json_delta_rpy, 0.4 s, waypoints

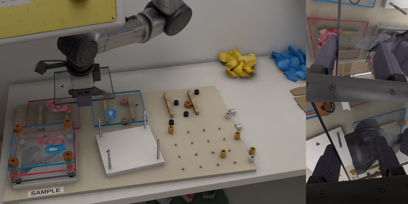R 130 -83 973, 27 -4 -96, 95 -15 27, 57. L 236 -99 974, -27 4 -96, -95 15 27, 57. Base. Camera -801 46 1628, 76 -26 -60, -33 -94 0

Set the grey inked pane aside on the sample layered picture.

{"right": {"position": {"x": -60.1, "y": 69.5, "z": -22.5}, "rotation": {"roll": 0.3, "pitch": -0.2, "yaw": -0.9}, "grip": 0.60}, "left": {"position": {"x": -64.3, "y": 69.0, "z": -23.8}, "rotation": {"roll": 0.1, "pitch": 0.5, "yaw": -0.7}, "grip": 0.60}, "base": {"forward": 0.0, "left": -0.3, "turn_left": 0.0}}
